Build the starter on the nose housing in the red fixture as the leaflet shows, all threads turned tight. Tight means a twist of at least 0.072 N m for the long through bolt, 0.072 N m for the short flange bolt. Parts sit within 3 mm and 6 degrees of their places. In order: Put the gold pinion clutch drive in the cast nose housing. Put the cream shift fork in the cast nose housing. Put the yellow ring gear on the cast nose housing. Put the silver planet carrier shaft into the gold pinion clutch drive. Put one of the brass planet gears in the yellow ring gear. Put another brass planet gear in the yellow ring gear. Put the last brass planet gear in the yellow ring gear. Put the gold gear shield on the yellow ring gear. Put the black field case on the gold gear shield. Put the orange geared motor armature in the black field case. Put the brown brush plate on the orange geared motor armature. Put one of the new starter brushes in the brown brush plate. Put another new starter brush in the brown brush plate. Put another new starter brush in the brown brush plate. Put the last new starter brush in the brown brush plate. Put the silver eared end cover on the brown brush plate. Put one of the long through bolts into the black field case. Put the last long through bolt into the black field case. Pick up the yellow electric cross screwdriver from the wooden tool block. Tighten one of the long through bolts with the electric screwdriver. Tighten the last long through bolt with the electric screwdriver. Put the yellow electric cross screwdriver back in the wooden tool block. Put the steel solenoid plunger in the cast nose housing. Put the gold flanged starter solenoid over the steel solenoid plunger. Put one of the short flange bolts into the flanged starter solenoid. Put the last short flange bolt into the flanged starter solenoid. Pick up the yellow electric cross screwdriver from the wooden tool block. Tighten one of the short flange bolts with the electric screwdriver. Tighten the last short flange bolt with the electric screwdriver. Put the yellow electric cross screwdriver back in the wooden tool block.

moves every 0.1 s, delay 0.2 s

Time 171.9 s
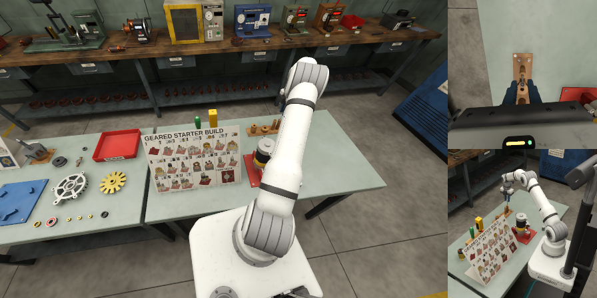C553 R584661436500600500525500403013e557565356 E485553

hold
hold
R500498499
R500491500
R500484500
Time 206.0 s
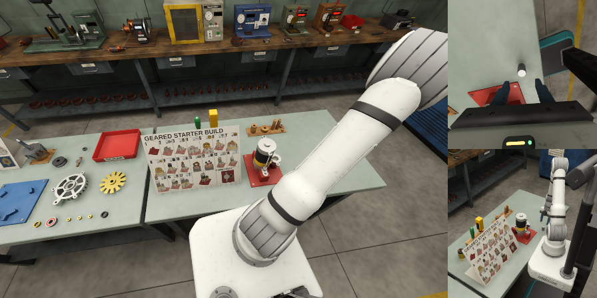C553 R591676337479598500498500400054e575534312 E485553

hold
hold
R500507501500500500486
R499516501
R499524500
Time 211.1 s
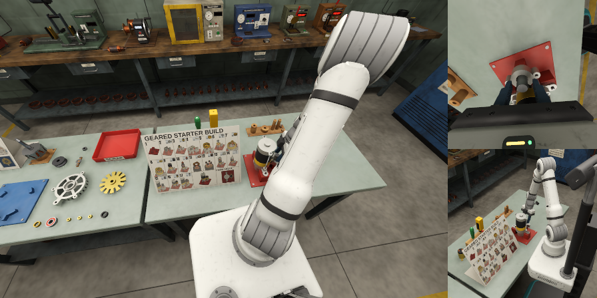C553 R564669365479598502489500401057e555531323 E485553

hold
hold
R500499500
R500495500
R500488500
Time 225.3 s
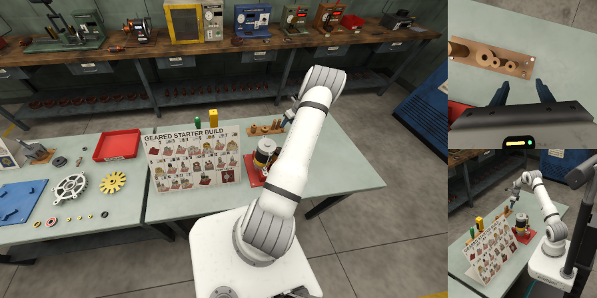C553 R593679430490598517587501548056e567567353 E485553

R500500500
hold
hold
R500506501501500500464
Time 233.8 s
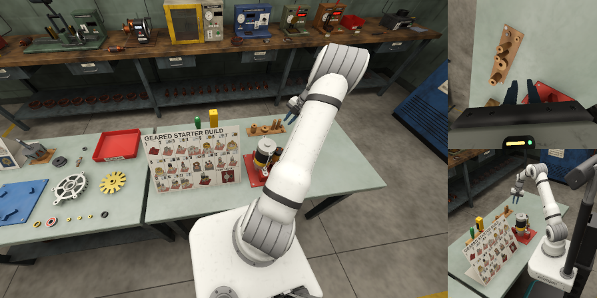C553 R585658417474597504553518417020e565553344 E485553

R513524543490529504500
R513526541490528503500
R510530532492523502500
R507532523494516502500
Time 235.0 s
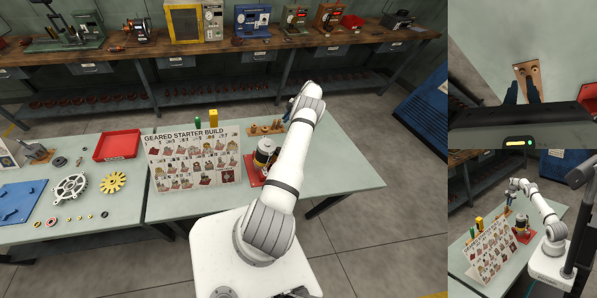C553 R592680441469595500499500400020e572595361 E485553

hold
hold
R500499500
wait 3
R501506499
R501513499
R501520499500501500500
R501522499
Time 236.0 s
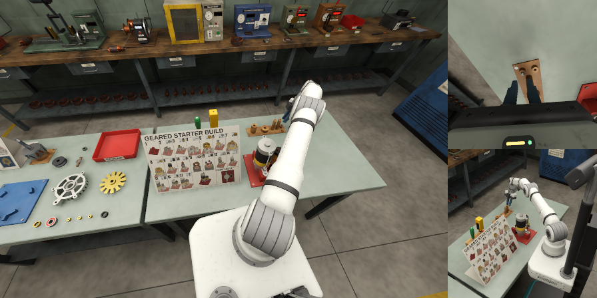C553 R593681441469595500499500400020e572597362 E485553

R501519499
R500514500
R500506501
R500502500
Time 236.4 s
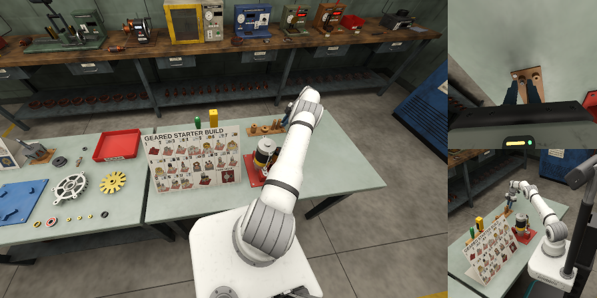C553 R593689441469595500498500400020e573601362 E485553

hold
hold
hold
R500500500500500500480
hold
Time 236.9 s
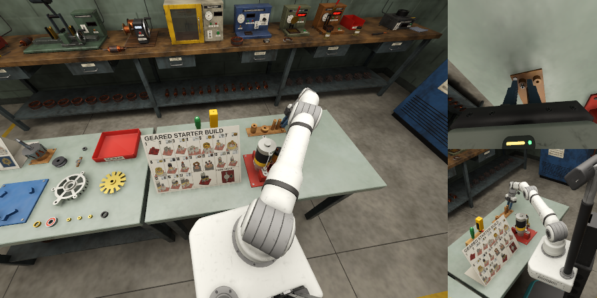C553 R593690441469595500498500400020e573602362 E485553

hold
hold
R500498499
R500490499
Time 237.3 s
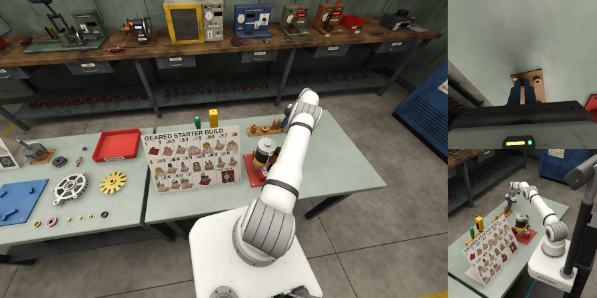C553 R593690441469595500498500400008e573602362 E485553

R500479500
R500464500
R499452499500499500500
R497444493500496500500
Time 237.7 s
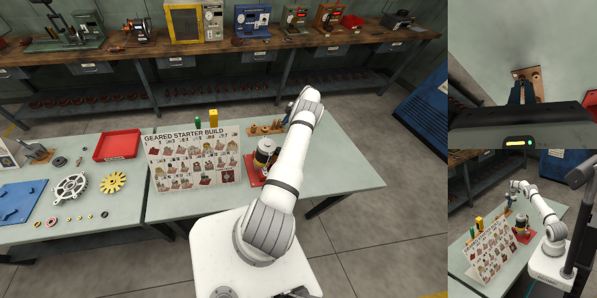C553 R593683441469595501498500400008e572596361 E485553

R493443485501490499500
R486452470501481497500
R479463456501472496500
R476473448501467496500
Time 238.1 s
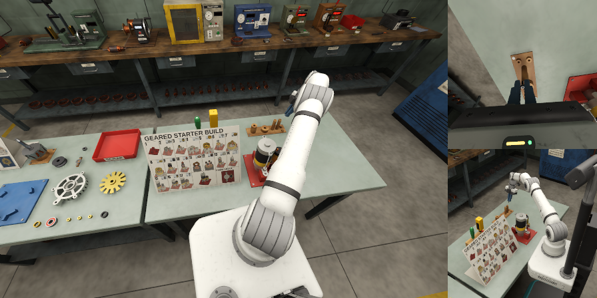C553 R589660432472596497517502401008e569575356 E485553

R476478447500466497500
R476482447499466497500
R475485447498466498500
R475487447498466499500
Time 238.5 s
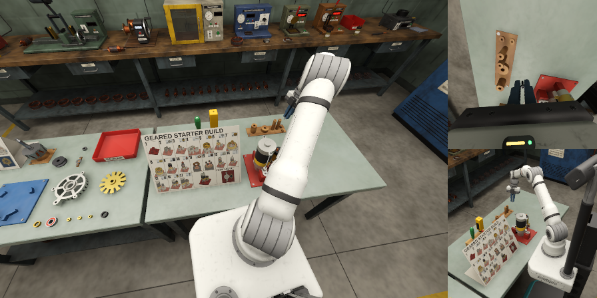C553 R579651411481597487559501420008e560552345 E485553

R476489447497466500500
R476492447497466501500
R476496447496466502500
R477506450496468502500
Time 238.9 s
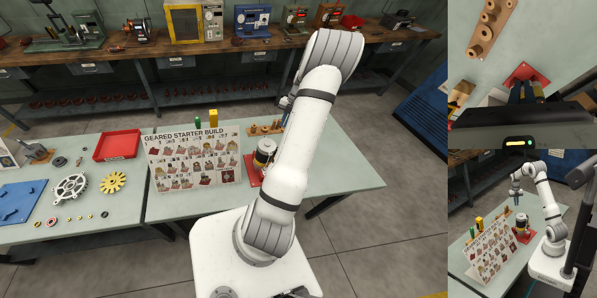C553 R571647392488597478587499450008e551537334 E485553

R480517456495472502500
R487529473496482501500
R495535490
R500533499
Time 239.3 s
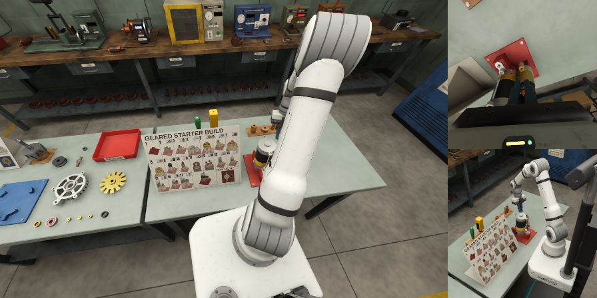C553 R563653376496595470599499485008e546532330 E485553

R501523500
R500511499
hold
R500501500
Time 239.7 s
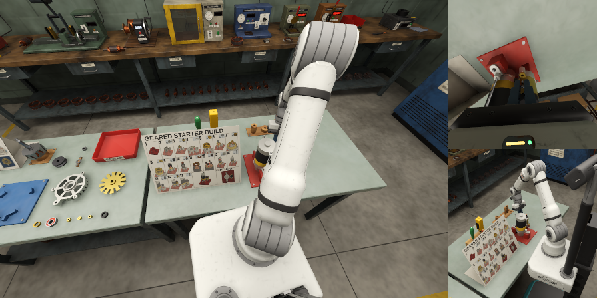C553 R563663375496595469599499486008e548537335 E485553

hold
hold
R500507500499500501500
R501513500
R501516500499500501500
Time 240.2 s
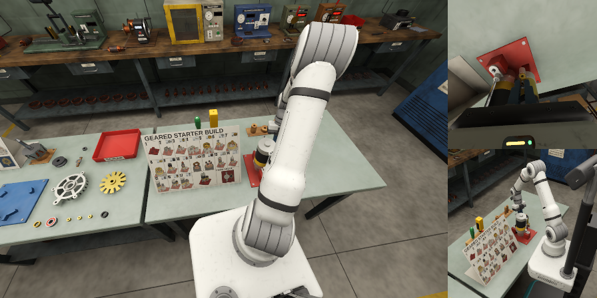C553 R563665375496595469599500486008e548538336 E485553

R500512500
R500510499
R500509500500500500500
R500506500
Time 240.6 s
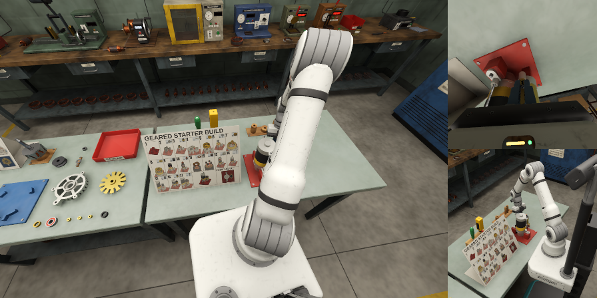C553 R563670375495595468599501486008e549541339 E485553

hold
R500501500
hold
hold
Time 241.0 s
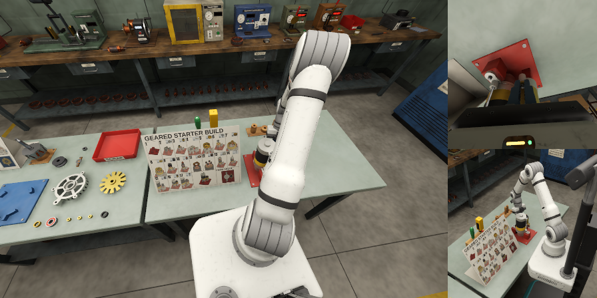C553 R563671375495595468599501486008e550542340 E485553

hold
hold
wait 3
R500500500500500500540
R500500500500500500540
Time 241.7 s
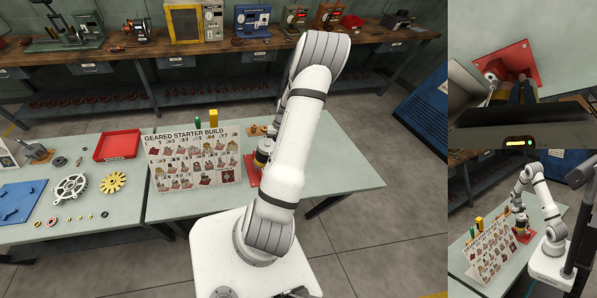C553 R563671375495595468599501486008e550542340 E485553

R500500500500500500540
R500498500500500500540
R500490500500500500537
R500481500
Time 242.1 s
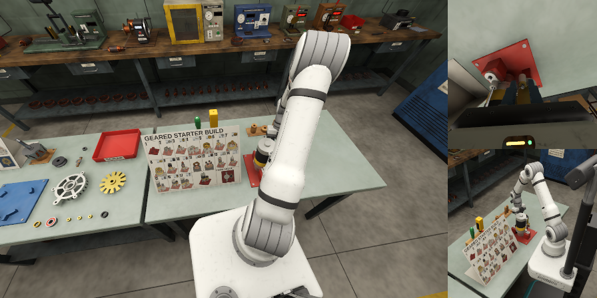C553 R563671375495594468599501486034e549542340 E485553

R500466500
R500454500
R500442500
R497438501500501499500
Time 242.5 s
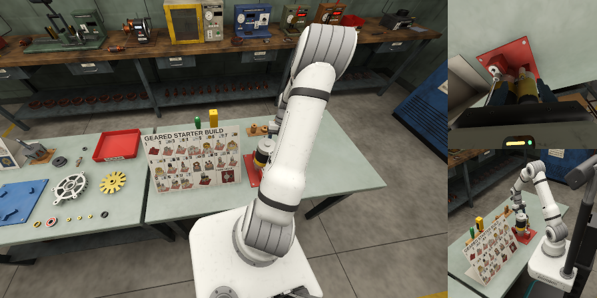C553 R563659375495595468599500486062e547535333 E485553

R483445508502508496500
R466457517503515493500
R451470525504521490500
R445479528505524490500
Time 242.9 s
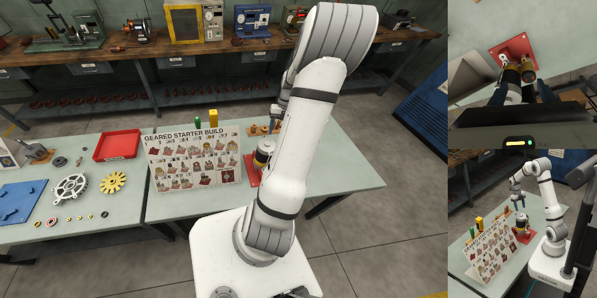C553 R554635379498596472596494473062e540526323 E485553

R442485528507527490500
R441488529508527491500
R440490529508528493500
R439492530508528495500
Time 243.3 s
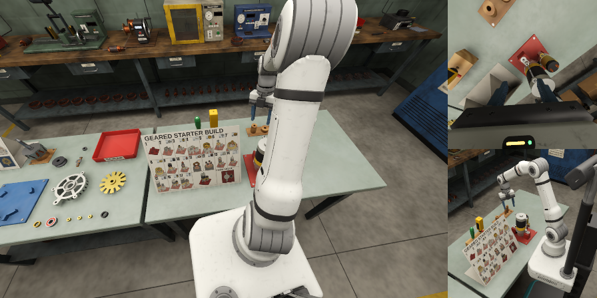C553 R534629389502598480581486444062e530525322 E485553

R439493530509528496500
R439495530509528497500
R440497529508528499500
R443500529508527501500
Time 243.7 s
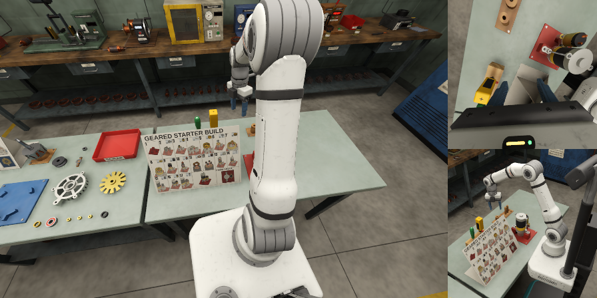C553 R510626401504599490553490416062e520527325 E485553

R450504525507523501500
R459507520505519501500
R472509514504513502500
R483510509503508502500
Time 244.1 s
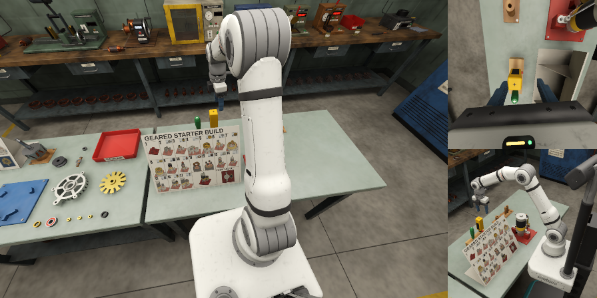C553 R489627411502600498522498403062e512532330 E485553

R493507503
hold
R500501500500500500500
hold
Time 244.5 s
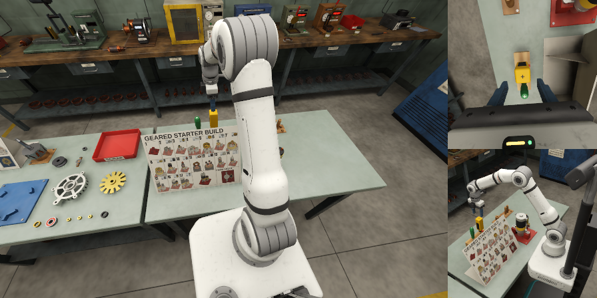C553 R485630413500600500515500401062e510533332 E485553

hold
R501508500
R502518500
R502529499
R502534500
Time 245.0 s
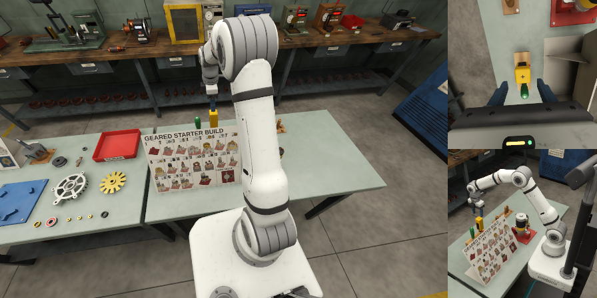C553 R485632413500600500515500401062e510534333 E485553

R501536499
R501534500500501500500
R500527500
R500519500
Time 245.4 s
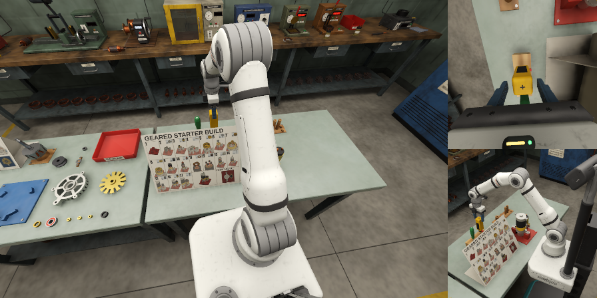C553 R486646413500600500515500401062e508539338 E485553

R500509499
R500503499
hold
hold
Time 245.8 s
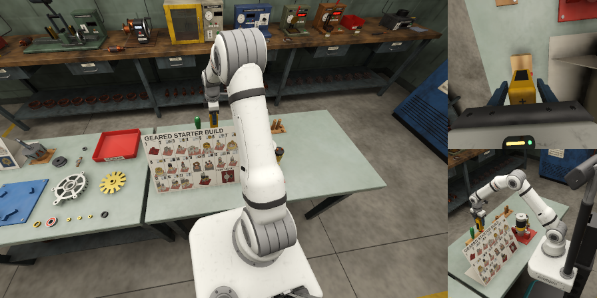C553 R486652413500600500514500401062e508541340 E485553

R500500500500500500460
R500500500500500500460
R500500500500500500460
R500499500500500500460
R500499500500500500460
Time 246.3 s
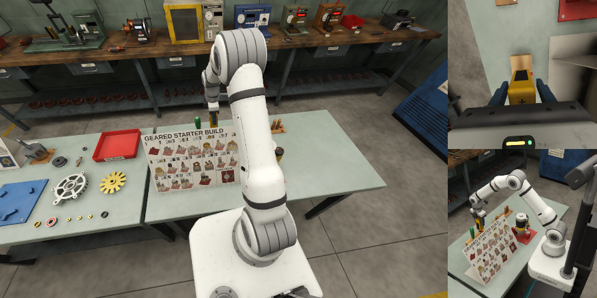C553 R486652413500600500514500401046e508541340 E485553

R500499500500500500490
R500495500500500500490
R500488500500500500490
R500479500
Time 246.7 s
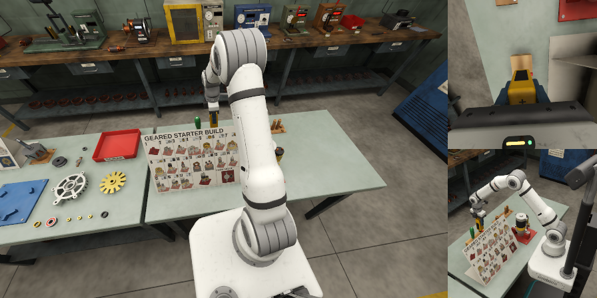C553 R486652413500600500514500401042e508541340 E485553

R500474499
R500472499
R500472500
R501470500
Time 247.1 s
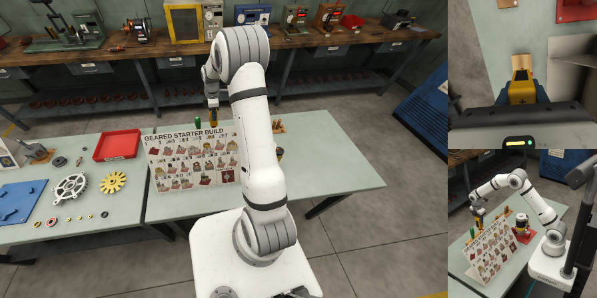C553 R486643413500600500514500401042e509537336 E485553

R502467499
R513465493
R529466485
R544469478
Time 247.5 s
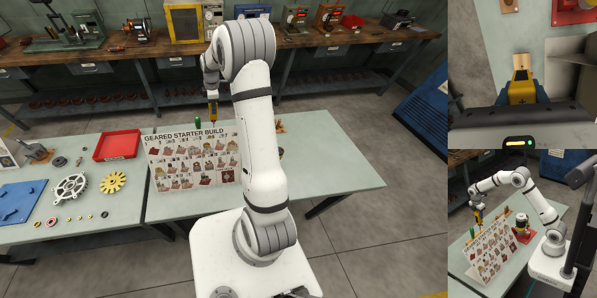C553 R486633412500600500514500401042e511533331 E485553

R551473473
R554477472
R555481472500499499500
R556483472
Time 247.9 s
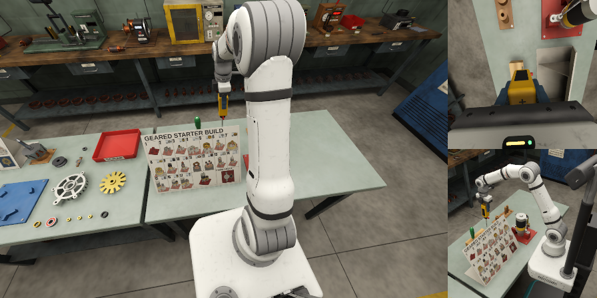C553 R503621404500600500514500401042e520524319 E485553

R556484471
R556485471
R556487471500500499500
R557489471
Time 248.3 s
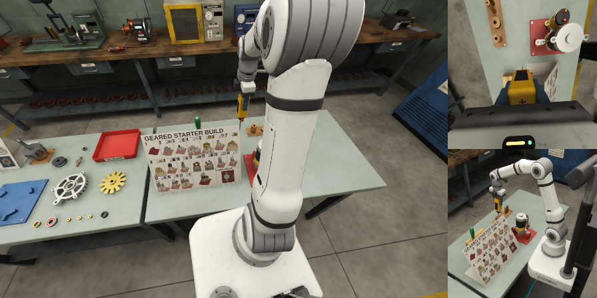C553 R529614391500600501515501401042e528518306 E485553

R557491471
R557495472
R555502473499500499500
R543512478
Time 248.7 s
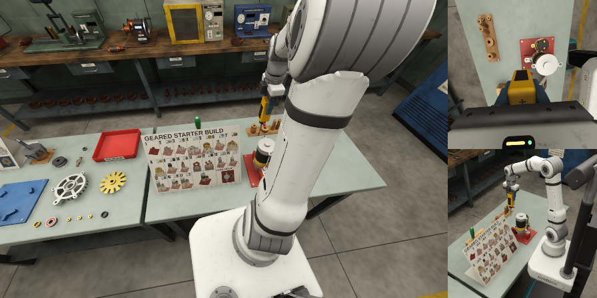C553 R548611381501600501515501401042e532515296 E485553

R525524487
R510528495500500499500
R503525499
R501514499
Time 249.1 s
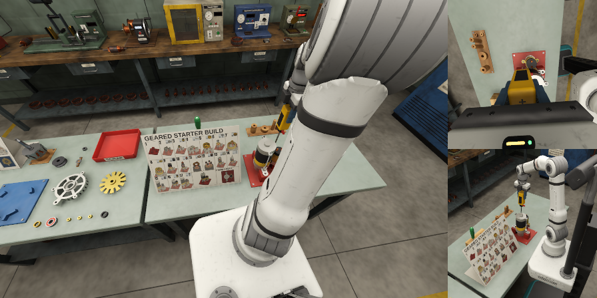C553 R563617374501600500515500401042e535516297 E485553

R500505499
hold
hold
R500499500
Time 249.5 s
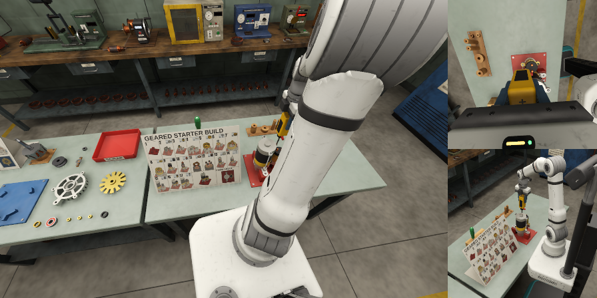C553 R563623374502600500515500401042e536516298 E485553

R500500500
R500505499
R500509499
R500511499499500499500
R500510499
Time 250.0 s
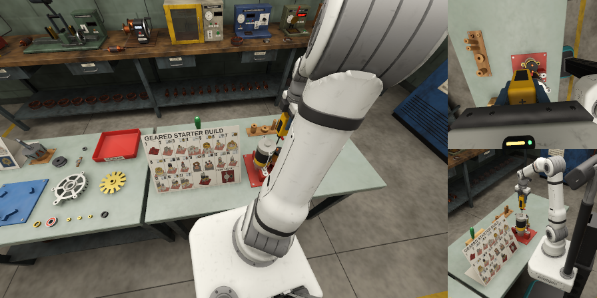C553 R563624374502600500515500401042e537517299 E485553

R500508500
R500506500
R500504500
R500504500
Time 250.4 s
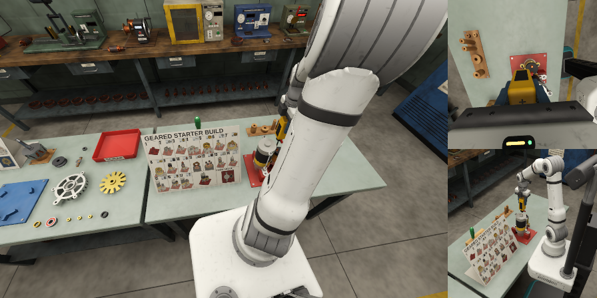C553 R563629373503600500515499401042e537517302 E485553

R500505499
R500506500
hold
R500506500
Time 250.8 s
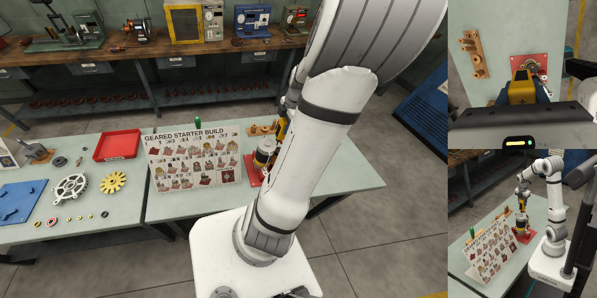C553 R563629374503600500515500401042e537517302 E485553

hold
hold
R500507500
hold
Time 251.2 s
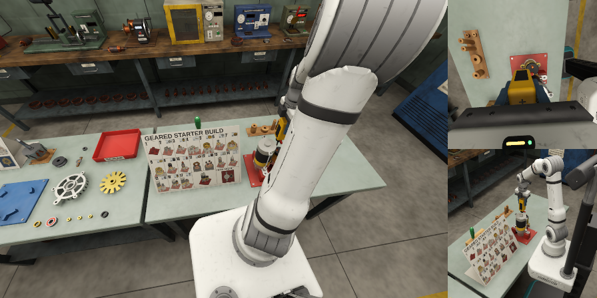C553 R563629374503600500515499401042e537517303 E485553

hold
hold
hold
hold
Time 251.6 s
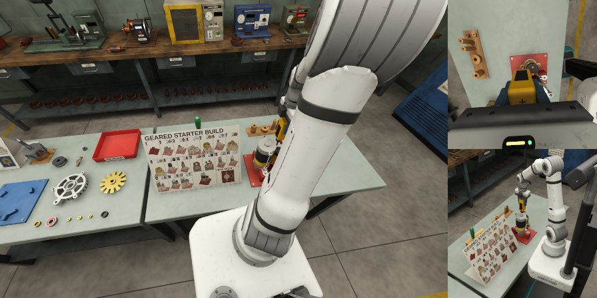C553 R563630374503600500515499401042e538518303 E485553

hold
hold
R500506499
hold
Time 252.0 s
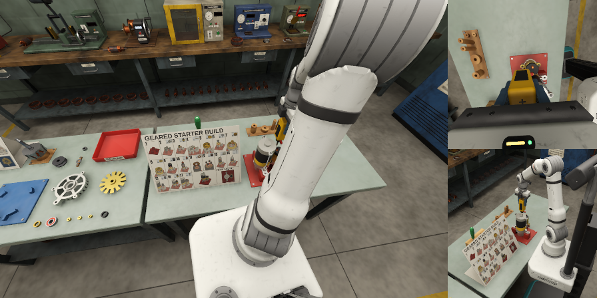C553 R563630374503600500515499401042e538518303 E485553

R500506500
R500506500
hold
hold
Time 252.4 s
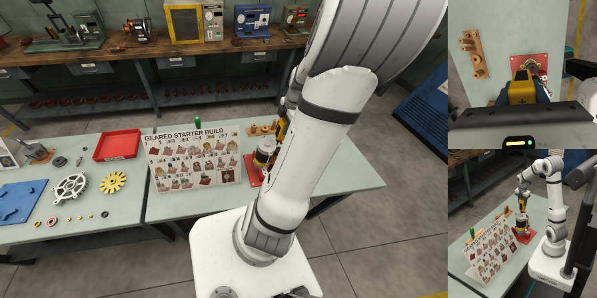C553 R563630374503600500515499401042e538518303 E485553

hold
R500506500
hold
hold
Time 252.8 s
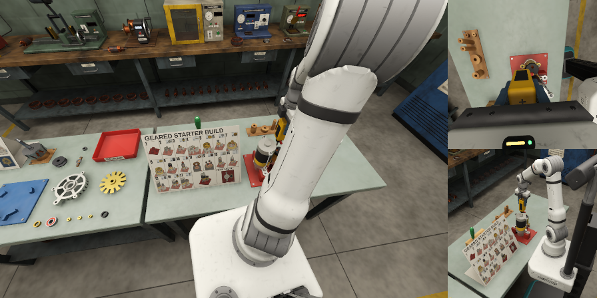C553 R563630374503600500515499401042e538518303 E485553

hold
hold
hold
hold
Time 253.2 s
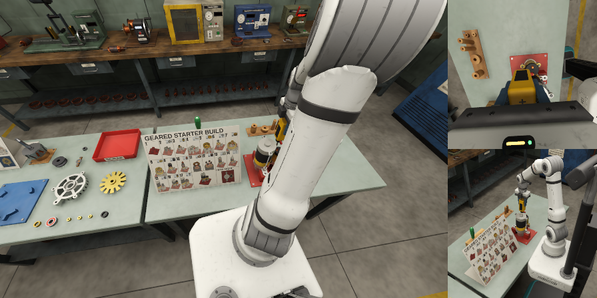C553 R563630374503600500515499401042e538518303 E485553

R500506499
hold
hold
hold
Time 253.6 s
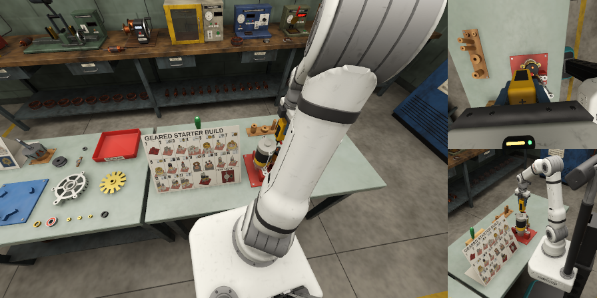C553 R563630374503600500516499401042e538518303 E485553

hold
hold
hold
R500503500
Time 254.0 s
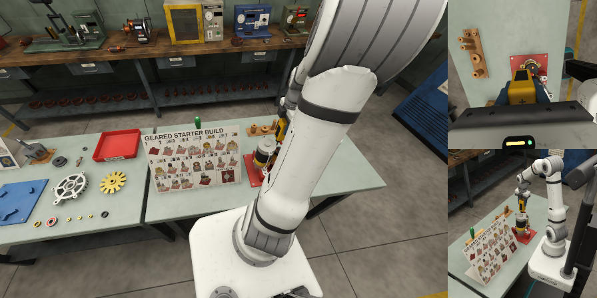C553 R563630374503600500517499402042e538518303 E485553

R500500500
R500499500500500500500
R500499499500497500500
R500498499
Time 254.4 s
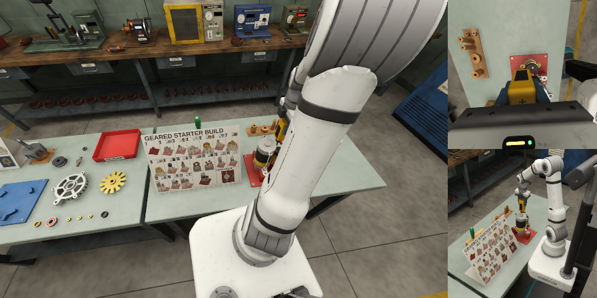C553 R563630373503600500517499402042e537518302 E485553

R500496500500498500500
R500489500
R500480500
R500467499
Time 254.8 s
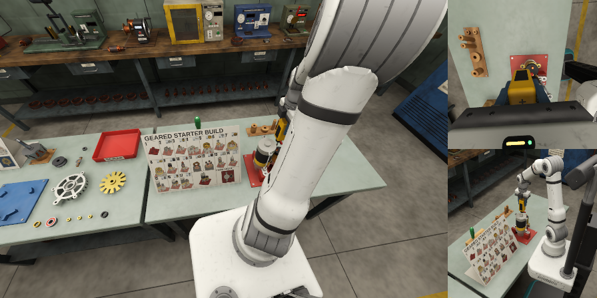C553 R563629373503600500520499402042e537517301 E485553

R501456497
R502450486500501500500
R504454474500503500500
R506481462500504500500
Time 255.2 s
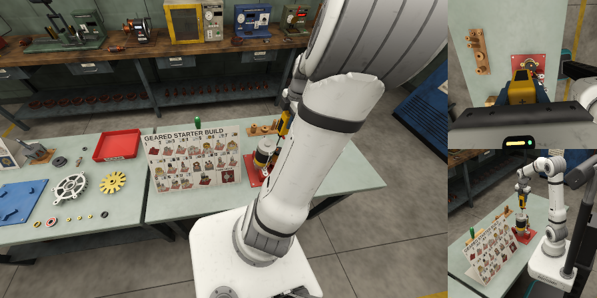C553 R564613371503600500520499402042e534515292 E485553

R507511459500504500500
R505532470
R502535485
R500529496
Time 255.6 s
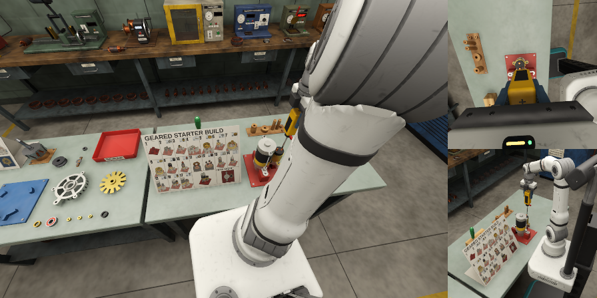C553 R566612358502600500516500401042e531513282 E485553

R500520499
R500509500
hold
hold
